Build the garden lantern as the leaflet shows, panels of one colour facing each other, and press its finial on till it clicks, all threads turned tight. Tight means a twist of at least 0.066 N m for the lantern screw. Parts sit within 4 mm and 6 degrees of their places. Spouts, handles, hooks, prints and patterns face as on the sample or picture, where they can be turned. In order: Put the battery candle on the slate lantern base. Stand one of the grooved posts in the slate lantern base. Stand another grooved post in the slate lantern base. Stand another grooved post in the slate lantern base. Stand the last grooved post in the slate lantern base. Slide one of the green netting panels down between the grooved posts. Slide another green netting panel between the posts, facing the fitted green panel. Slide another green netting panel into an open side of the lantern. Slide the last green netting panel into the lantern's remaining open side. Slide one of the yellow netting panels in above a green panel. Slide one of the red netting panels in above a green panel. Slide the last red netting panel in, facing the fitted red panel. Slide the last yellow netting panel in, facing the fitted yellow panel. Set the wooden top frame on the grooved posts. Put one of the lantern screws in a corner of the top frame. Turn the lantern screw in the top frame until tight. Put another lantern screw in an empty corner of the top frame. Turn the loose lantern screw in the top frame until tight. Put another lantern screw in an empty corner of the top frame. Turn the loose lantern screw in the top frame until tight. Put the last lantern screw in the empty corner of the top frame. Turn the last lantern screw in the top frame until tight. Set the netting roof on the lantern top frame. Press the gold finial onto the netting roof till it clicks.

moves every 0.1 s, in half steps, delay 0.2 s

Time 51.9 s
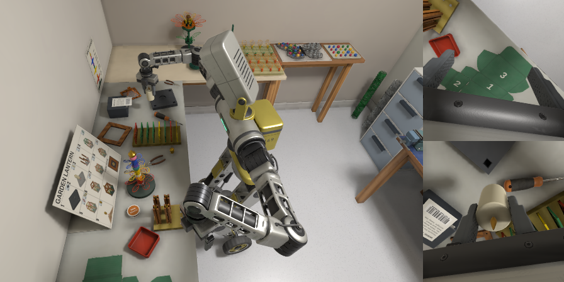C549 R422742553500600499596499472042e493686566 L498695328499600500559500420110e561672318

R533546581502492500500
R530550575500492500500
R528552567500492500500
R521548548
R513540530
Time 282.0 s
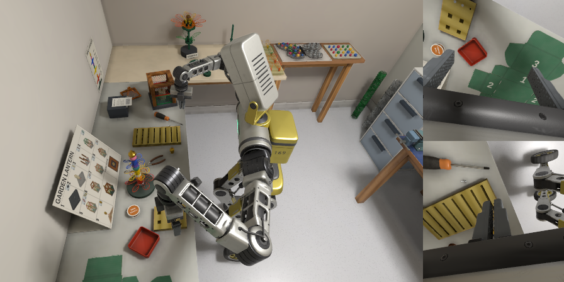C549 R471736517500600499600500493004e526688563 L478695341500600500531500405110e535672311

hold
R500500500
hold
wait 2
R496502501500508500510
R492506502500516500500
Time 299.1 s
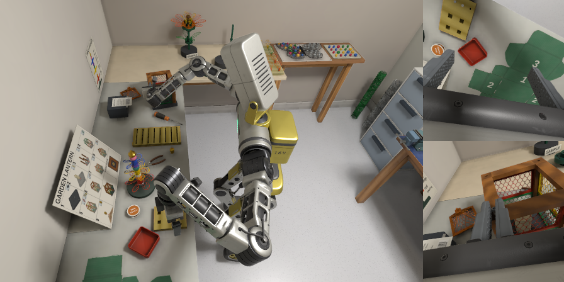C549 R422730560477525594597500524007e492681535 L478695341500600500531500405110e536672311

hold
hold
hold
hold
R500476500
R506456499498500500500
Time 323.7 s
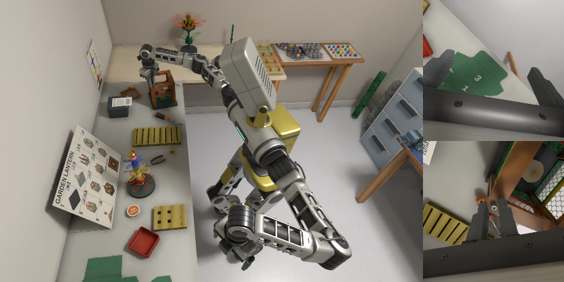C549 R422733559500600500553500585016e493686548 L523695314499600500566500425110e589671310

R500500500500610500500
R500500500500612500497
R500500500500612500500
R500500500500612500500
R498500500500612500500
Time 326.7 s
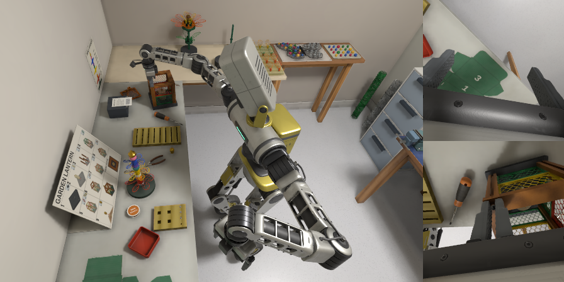C549 R422733559501600500469500595007e493686548 L523695314499600500566500425110e589671310

R500500500500390500500
R500500500500388500500
R500500500498388500500
R500500500498388500500
R500500500500388500500
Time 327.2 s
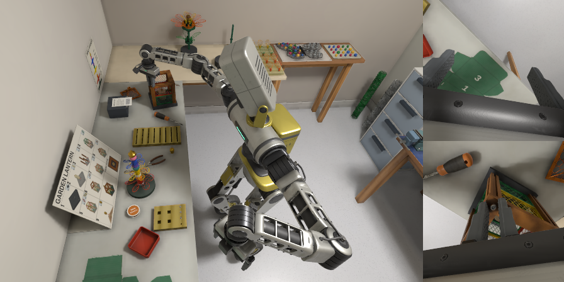C549 R422733559500600500402500519015e493687548 L523695314499600500566500425110e589671310

R500500500500388500500
R500500500500388500500
R500500500500388500500
R500500500500390500500
R500500500500390500500
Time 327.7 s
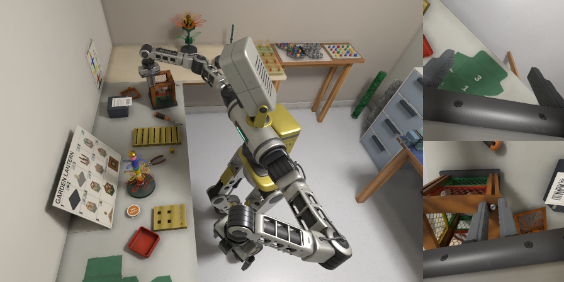C549 R422733559500600500427500432015e493687548 L523695314499600500566500425110e589671310

R500500500500388500500
R500500500500388500500
R500500500500388500500
R500500500500388500500
R500500500500388500500
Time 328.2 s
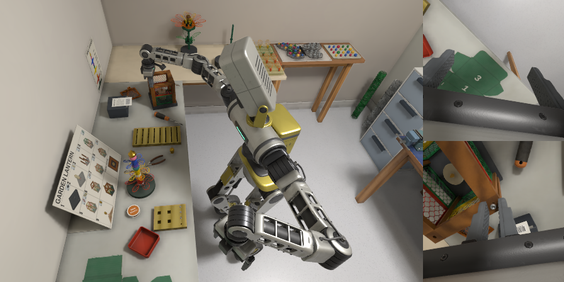C549 R422733559500600500521500402015e493687548 L523695314499600500566500425110e589671310

R500500500500388500500e498494500
R500500500500390500500
R500500500500390500500
R500500500500388500500
R500500500500388500500
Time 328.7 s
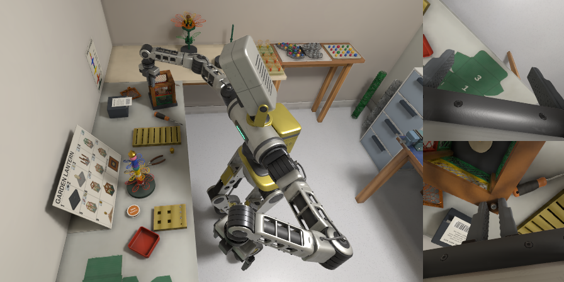C549 R422733559500600500598500479015e493686548 L523695314499600500566500425110e589670310

R500500500500388500500
R500500500500388500500
R500500500500388500500
R500500500500396500500
R500500500500436500500
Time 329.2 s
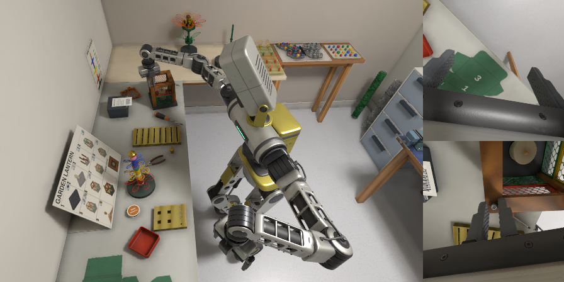C549 R422733559500600500575500566015e493687548 L523695314499600500566500425110e589670310

R498500500500476500500
hold
hold
R500500500500548500492
R500500500500594500500
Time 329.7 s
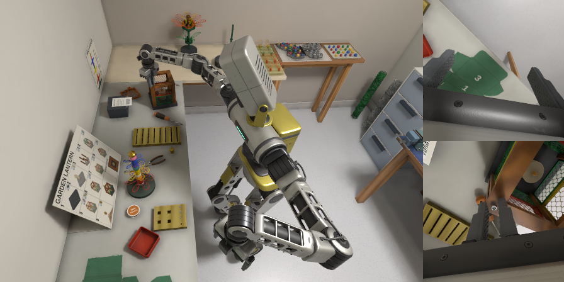C549 R422733559500600500552500585015e493687548 L523695314499600500566500425110e589670310

R500500500500610500500
R500500500500610500500
R500500500500612500497
R500500500500612500506
R500500500500612500500
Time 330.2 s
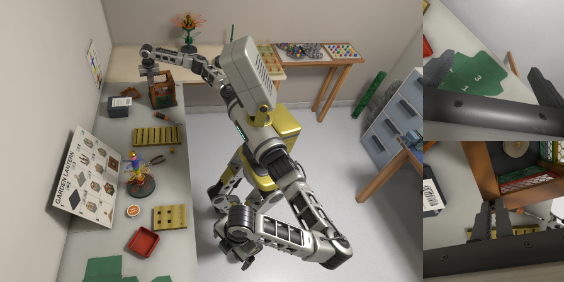C549 R422733559500600500600500495007e493687548 L523695314499600500566500425110e589670310

R500500498500612500500
R500500498500612500500
R500500500500610500500
R500500500500610500500
R498500500500612500500
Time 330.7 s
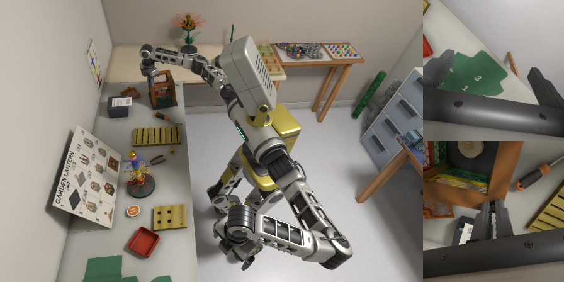C549 R422733559500600500556500417008e493687548 L523695314499600500566500425110e589670310

R498500500500612500500
R500500500500612500500
R500500500500612500500
R500500502500612500500
R500500502500612500500e501494504
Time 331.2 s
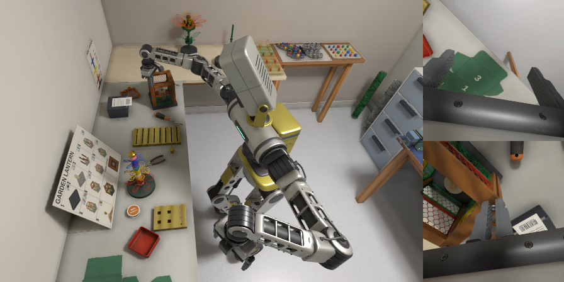C549 R422733559500600500456500410008e493688547 L523695314499600500566500425110e589670310

R500500500500612500500
R500500500500612500500
R500500500502612500500
R500500500502610500500
R500500500500610500500
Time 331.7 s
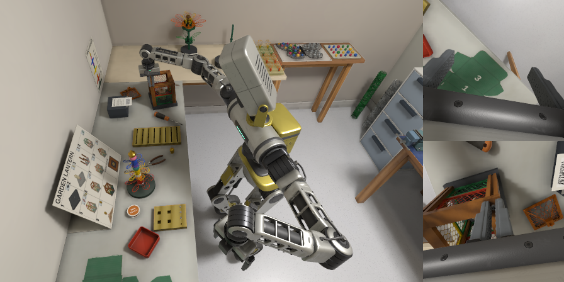C549 R422733559500600500400500492008e493687548 L523695314499600500566500425110e589670310

R500500500500612500500
R500500500500612500500
R500500500500612500500
R500500500500604500500
R500500500502566500500
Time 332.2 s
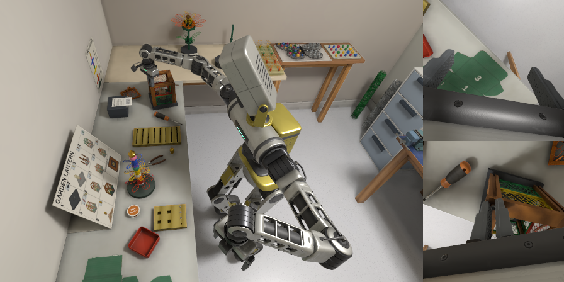C549 R422733559500600500443501582008e492688547 L523695314499600500566500425110e589670310

hold
hold
hold
R500500500498454500510
R500500500498408500508
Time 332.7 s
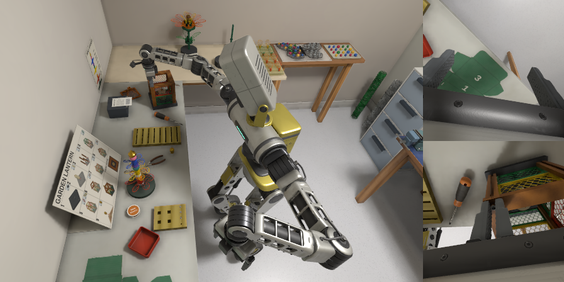C549 R422733559501600500469500595008e492688547 L523695314499600500566500425110e589670310

R500500500500390500500
R500500500500388502500
R500500500500388500500e503494503
R500500502500390500500
R500500500500390500500
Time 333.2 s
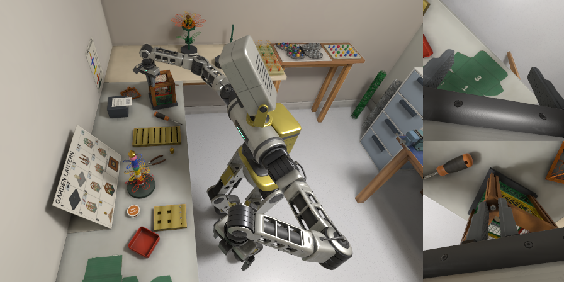C549 R422733559500600500404500529016e493688548 L523695314499600500566500425110e589670310

R500500500500388500500
R500500500500388500500
R500500500500388498500
R500500500500388498500
R500500500498388500500
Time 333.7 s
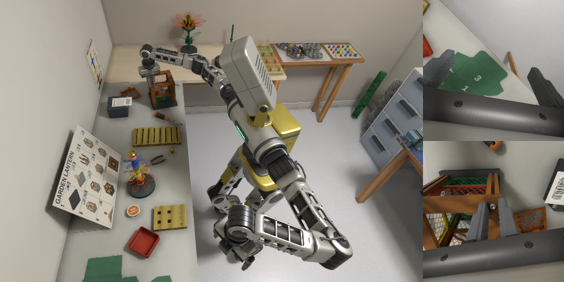C549 R422733559500600500434500425016e493687548 L523695314499600500566500425110e589670310

R500500500498388500500
R500500500500390500500
R500500500500390500500
R500500500500388500500
R500500500500388500500
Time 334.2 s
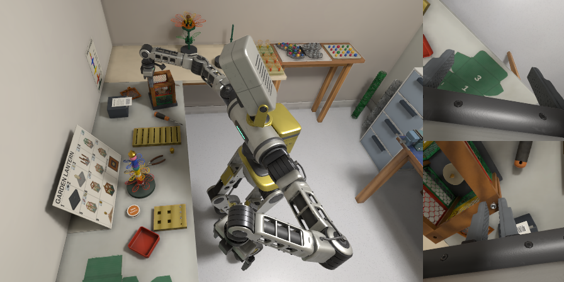C549 R422733559500600500521500402016e493688547 L523695314499600500566500425110e589670310

R500500500500388500500
R500500500500388500500
R500500500500388500500e503494503
R500500500500388500500
R500498500498390500500
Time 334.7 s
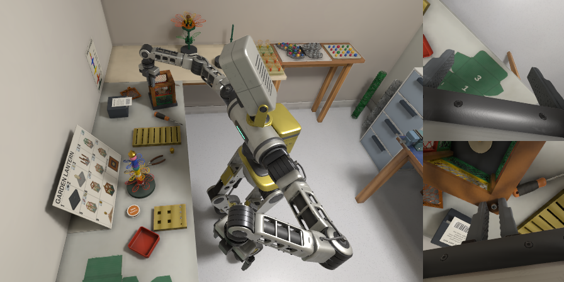C549 R422733559501600500595500469016e493687547 L523695314499600500566500425110e589670310

R500500500498390500500
R500500500500388500500
R500500500500388500500
R500500500500396500500
R500500500500434500500
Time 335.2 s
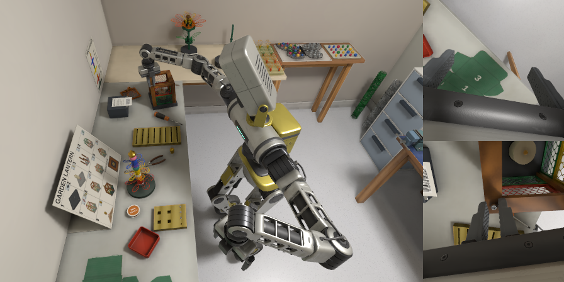C549 R422733559501600500575500566016e492687547 L523695314499600500566500425110e589670310

hold
hold
hold
R500500500500546500491
R500500500500592500500
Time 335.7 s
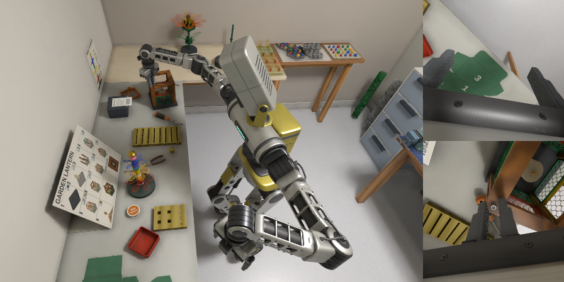C549 R422733559501600500556500583013e493687547 L523695314499600500566500425110e589670310

R500500500500610500500
R500500500500612500500
R500500500500612500500
R500500500502612500500
R500500500502612500500
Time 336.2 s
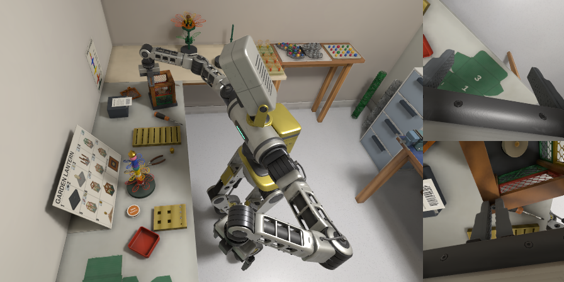C549 R422733559500600500600500506008e493688547 L523695314499600500566500425110e589670310

R500500500500610500500e501494504
R500500500500610500500
R498500500500612500500
R498500500500612500500
R500500500500612500500
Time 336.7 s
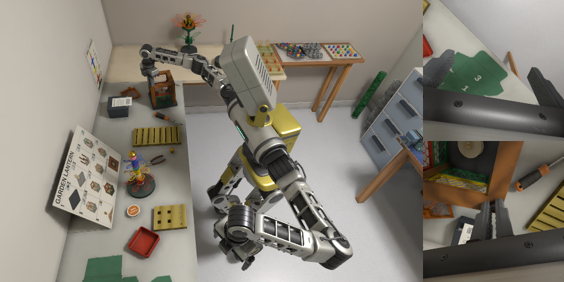C549 R422733559501600500556500417008e493687547 L523695314499600500566500425110e589670310

R500500500502612500500
R500500500502612500500
R500500500500612500500
R500500500500612500500
R500500502500612500500
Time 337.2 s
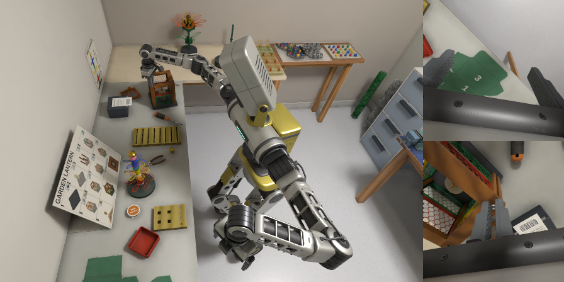C549 R422733559500600500456500410008e492688547 L523695314499600500566500425110e589670310

R500500502502610500500
R500500502502610500500
R500500500500612500500
R500500500500612502500
R500500500502612500500e503492503
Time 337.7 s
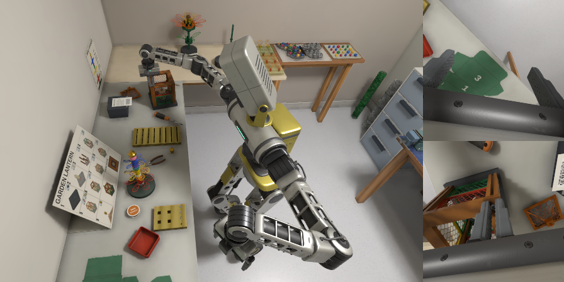C549 R422733559501600500400501492008e492688547 L523695314499600500566500425110e589670310

R500500500500612500500
R500500500500612500500
R500500500500612500500
R500500500500604500500
R500500500500564500500
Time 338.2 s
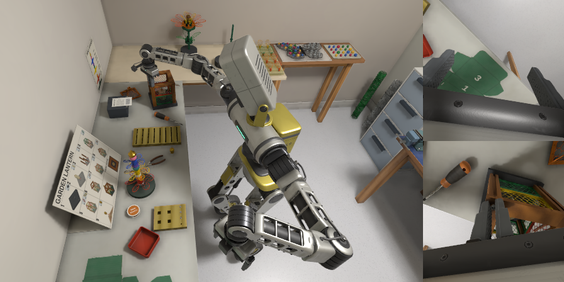C549 R422733559500600500451500587008e493687548 L523695314499600500566500425110e589670310

R500500500502524500500
hold
hold
R500500500500452500508
R500500500498406500500
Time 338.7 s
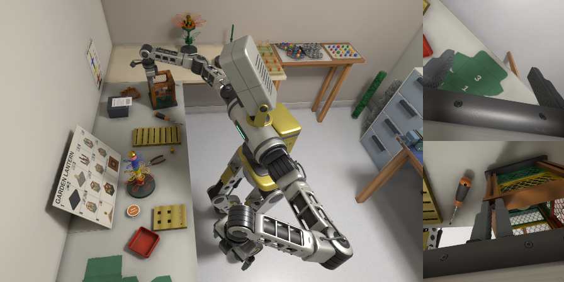C549 R422733559500600500469500595008e493687548 L523695314499600500566500425110e589670310

R500500500498390500500
R500500500500390500500
R500500500500388500500
R500500500500388500500
R500500500500388500500
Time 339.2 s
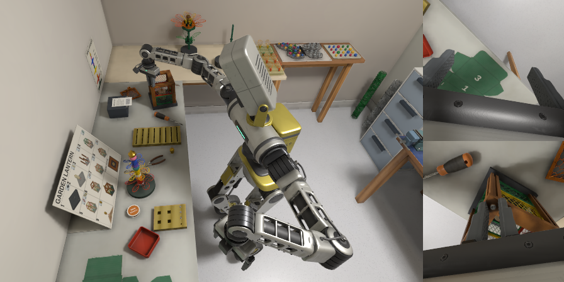C549 R422733559500600500404500529016e493687548 L523695314499600500566500425110e589670310

R500500500500388500500
R500500500500388500500
R500500500500388500500
R500500500500390500500
R500500500500390500500
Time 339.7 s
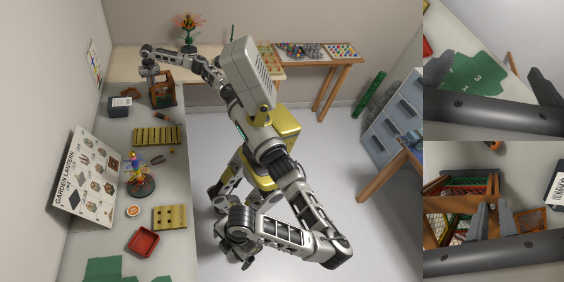C549 R422733559500600500427500432016e493687548 L523695314499600500566500425110e589670310

R500500500500388500500
R500500500500388500500
R500500500500388500500
R500500500500388498500
R500500500500388498500
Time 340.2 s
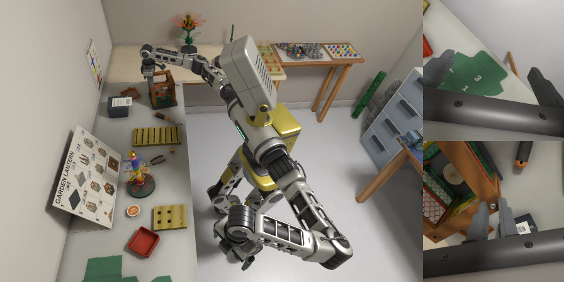C549 R422733559500600500521500402016e493688548 L523695314499600500566500425110e589670310

R500500500498388500500
R500500500498390500500e503492503
R500500500500390500500
R500498500500388500500
R500500500500388500500
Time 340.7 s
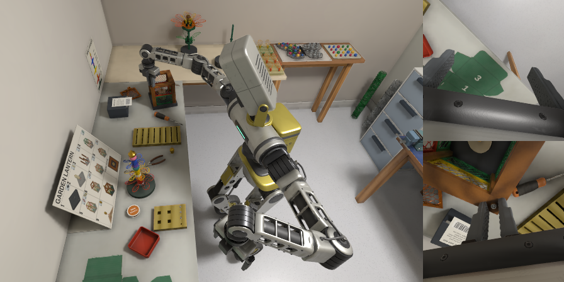C549 R422733559501600500598499479016e493687548 L523695314499600500566500425110e589670310

R500500500500388500500
R500500500500388500500
R500500500500388500500
R500500500498396500500
R500500500498436500500
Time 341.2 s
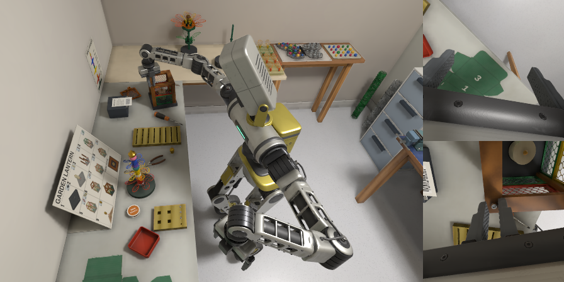C549 R422733559501600500575499566016e493687548 L523695314499600500566500425110e589670310

R500500500500476500500
hold
hold
R500500500500548500492
R500500500500594500500
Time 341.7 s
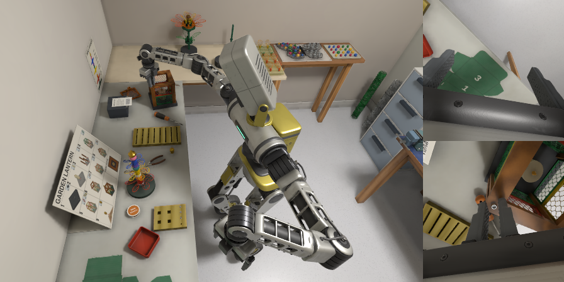C549 R422733559501600500552500585016e493687548 L523695314499600500566500425110e589670310

R500500500500610500500
R500500500500610500497
R500502500502612500500
R500502500502612500500
R500502500500612500500
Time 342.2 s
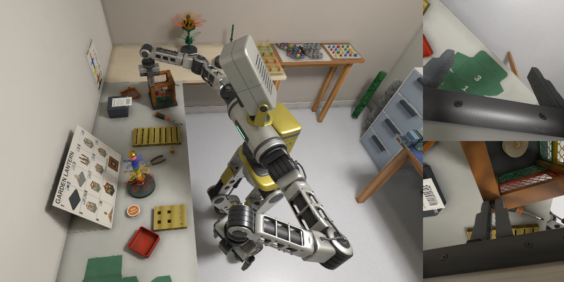C549 R422733559500600500600500506007e493687548 L523695314499600500566500425110e589670310

R500502500500612500500
R500502500500612500500
R498502500500612500500e498496502
R498502500500612500500
R500502500500612500500
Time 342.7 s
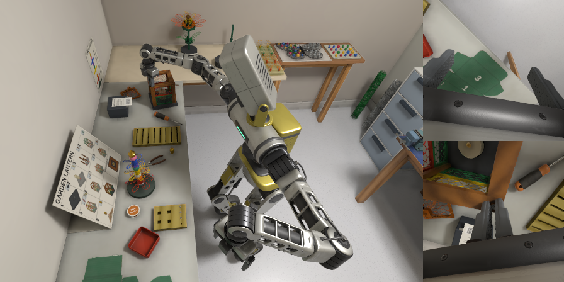C549 R422733559500600500555500417007e493687548 L524695314499600500566500425110e589670310

R500502500500610500500
R500502500500610500500
R500502500500612500500
R500502500500612500500
R500502500500612500500
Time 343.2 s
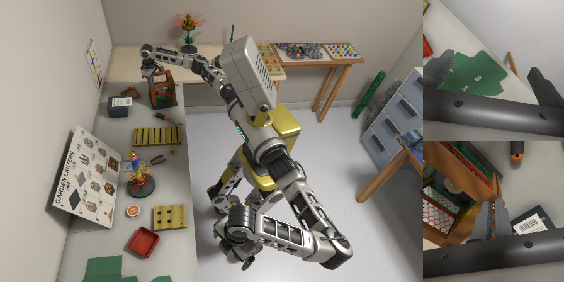C549 R422733559500600500447500415007e493687548 L523695314499600500566500425110e589670310

R498502500500612500500
R498502502500612500500
R500502502500612500500
R500502500500612500500
R500502500502610500500
